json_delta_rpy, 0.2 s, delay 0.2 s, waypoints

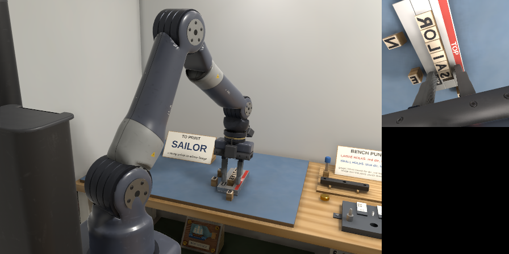R 458 -120 46, -13 0 -99, 6 -100 -1, 34. Base. Camera -503 -433 537, 86 40 -31, 43 -90 0

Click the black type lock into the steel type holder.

{"arm": {"position": {"x": -0.3, "y": 0.3, "z": 3.5}, "rotation": {"roll": -0.3, "pitch": -0.1, "yaw": 0.0}}, "base": {"forward": -0.1, "left": -0.4, "turn_left": 0.0}}
